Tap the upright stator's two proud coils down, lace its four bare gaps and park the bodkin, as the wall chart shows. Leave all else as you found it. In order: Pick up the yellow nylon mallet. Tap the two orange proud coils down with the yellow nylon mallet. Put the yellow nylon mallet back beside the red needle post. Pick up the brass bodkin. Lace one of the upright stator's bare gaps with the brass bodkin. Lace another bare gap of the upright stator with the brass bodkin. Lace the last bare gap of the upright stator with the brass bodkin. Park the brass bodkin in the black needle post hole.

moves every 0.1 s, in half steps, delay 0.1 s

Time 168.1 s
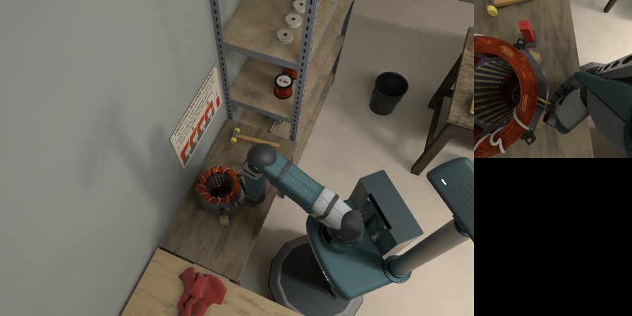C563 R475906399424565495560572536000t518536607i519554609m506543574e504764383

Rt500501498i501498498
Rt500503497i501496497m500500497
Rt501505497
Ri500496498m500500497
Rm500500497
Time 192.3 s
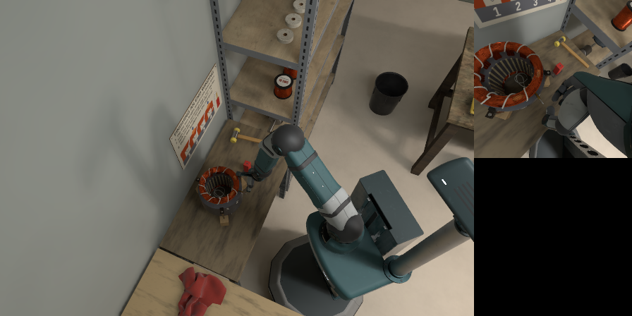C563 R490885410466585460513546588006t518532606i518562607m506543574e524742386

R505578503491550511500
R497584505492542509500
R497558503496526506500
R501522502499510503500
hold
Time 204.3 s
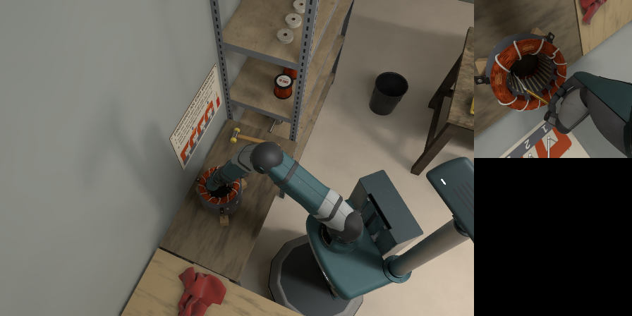C563 R450881425482557580450565442000t518538606i519551608m507545563e508751377

R499500496
R501498496500500500500
R499500498
hold
R500498500
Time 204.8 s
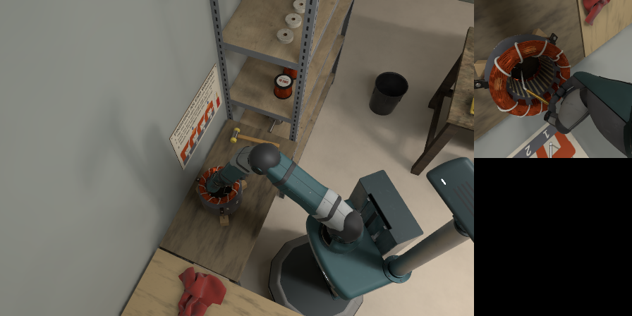C563 R450882425482557580451565442000t518538606i519551608m507545563e506754378

hold
hold
hold
hold
hold
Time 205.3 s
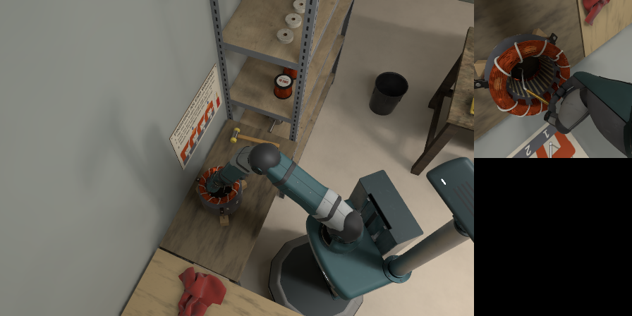C563 R450882425482557580451565442000t518538606i519551608m507545563e506754377

hold
hold
hold
hold
hold
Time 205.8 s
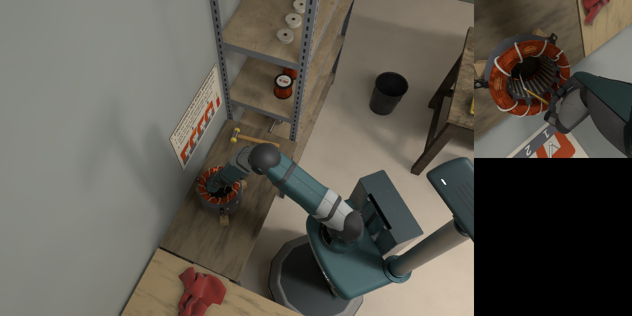C563 R450882425482557580451565442000t518538606i519551608m507545563e506754377

hold
hold
hold
hold
hold
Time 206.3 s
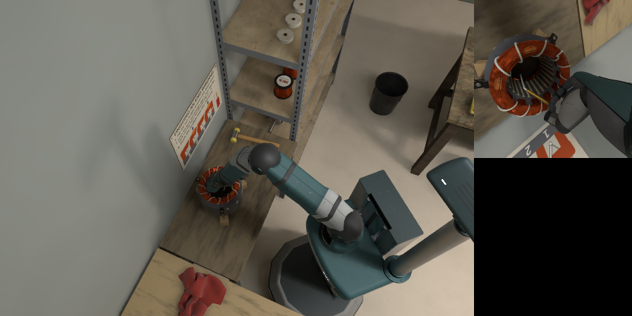C563 R450882425482557580451565442000t518538606i519551608m507545563e506754377

hold
hold
hold
R501516502
R503532501499500498500
R503540503498498492500
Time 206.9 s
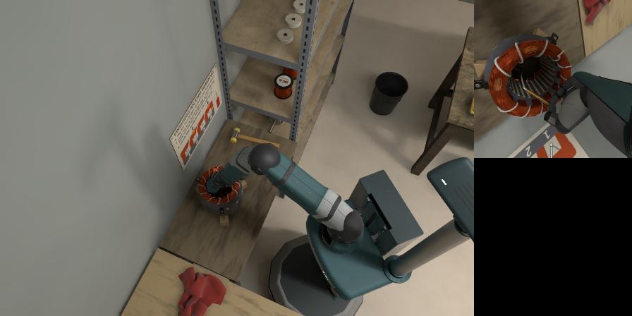C563 R450884425482558580451565442000t518538606i519551608m507545563e506754378

R503538503494496489500
R506536500493496485500
R510534499492494482500
R511528503491492478500
R514526504488490475500
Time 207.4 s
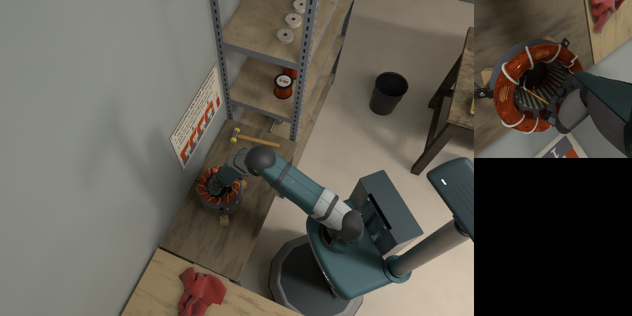C563 R452894425486564576462567437000t518538606i519551608m507545563e503762380

R514518504488492477500
R513512502489492478500
R511508503489494480500
R511510501490494482500
R511510503490494482500
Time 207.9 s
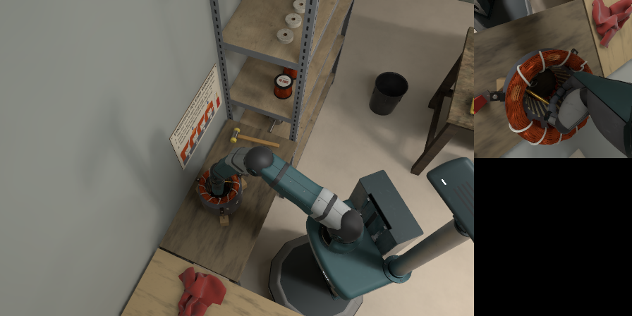C563 R456898426495573568480566428000t518538606i519551608m507545563e502767382

R511508503487494481500
R513510502487496481500
R513510502487496481500
R514510504487496481500
R514508504486496482500
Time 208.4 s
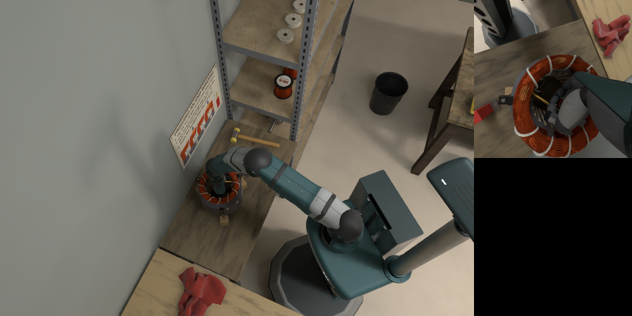C563 R459901426504580560494560421000t518538606i519551608m507545563e501773385

R515510501486496482500
R515510501486498483500
R515512501486500483500
R515512499486500482500
R515512499486500482500
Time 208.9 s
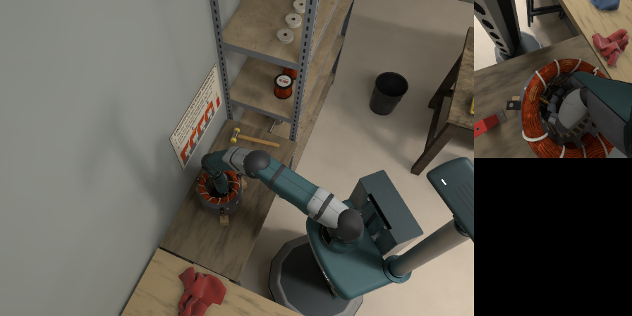C563 R464904426516585550505550414000t518538606i519551608m507545563e501782387

R515510499486500483500
R510506499492500490500
hold
hold
hold
Rt501503498i501496498
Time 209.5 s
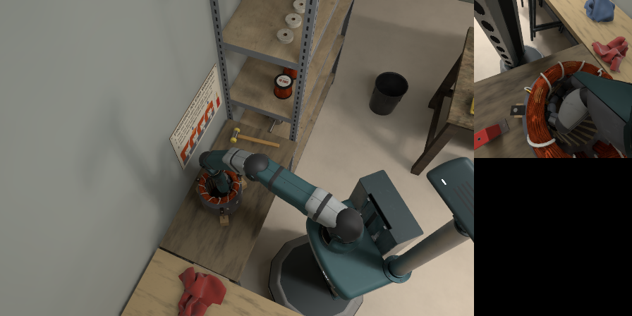C563 R467906426524586544509543410000t518538606i519551608m507545563e501790388

Rt500501499i500499499
Rt500499500i500501500
Rt500497500i499504500
Rt500494501i499506500
Ri499509500m500501504
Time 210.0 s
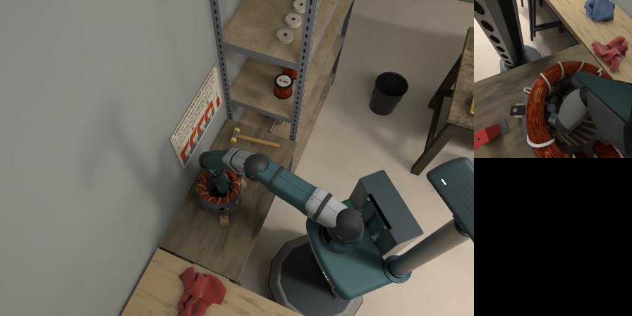C563 R466906426524586544509543410000t518536606i519554608m507545563e501790388

Rt500498500m500499506
Rm500500506
R500500500i500501500m500500506
R500502500m500500505
R499502498499500498500m500499505
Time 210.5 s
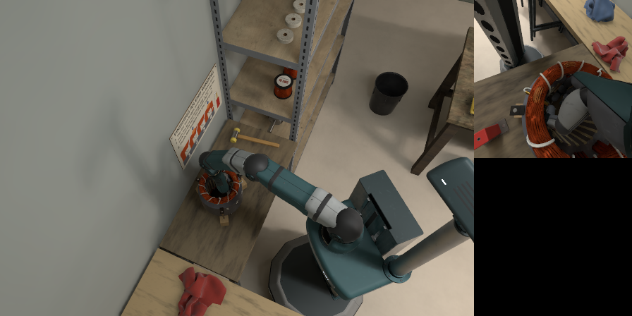C563 R466906426524586544509543410004t518533606i518561608m507544570e501790388

Rm499500502
R501500497m499500501
R501500497
R499500496m500500501
R491500497
